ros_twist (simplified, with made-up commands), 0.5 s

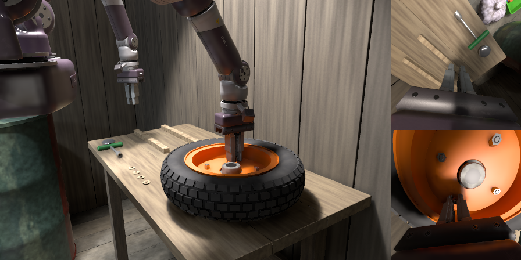R 523 -53 91, -1 -1 -100, -100 -5 1, 12. L 359 452 187, 0 0 -100, -67 74 0, 13. Base. Camera 142 -721 380, 36 89 -27, 92 -39 -4

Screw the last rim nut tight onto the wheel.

right_twist: {linear: {x: 0.000, y: 0.001, z: 0.000}, angular: {x: -0.01, y: -0.02, z: -2.14}}
right_gripper: {position: 0.007}
left_twist: {linear: {x: 0.000, y: 0.000, z: 0.000}, angular: {x: 0.00, y: 0.00, z: 0.00}}
left_gripper: {position: 0.013}
cmd_vel: {linear: {x: 0.000, y: 0.000}, angular: {z: 0.000}}
